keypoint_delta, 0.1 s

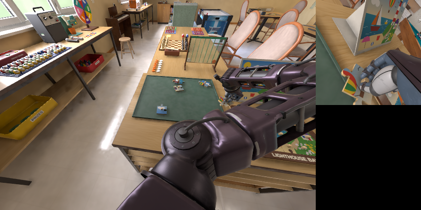R 399 433 428, -1 100 0, 96 1 28, 5, tips 12 29 105, 20 47 105, 5 47 106, -8 35 51, -18 33 46. Base. Head -60 48. Camera 508, 0 74 67, 100 0 0

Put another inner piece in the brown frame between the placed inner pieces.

R556500462505500505497499496t501505498i500498499m500497499r500500500l500500500 B500500500
